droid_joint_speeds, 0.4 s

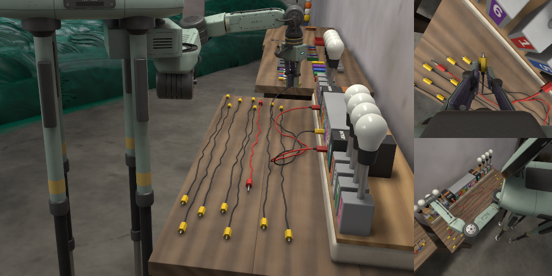R joints -73 105 79 96 -101 -94 -43, 719 207 127, 10 4 -99, 30 -95 0, 14. Torso joints 591. Base. Camera -55 -1389 588, 25 90 -37, 97 -26 2

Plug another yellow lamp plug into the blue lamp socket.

[-0.04, -0.04, -0.13, 0.25, -0.06, -0.02, 0.44, 1.00, 0.002, 0.000, 0.000, 0.000]
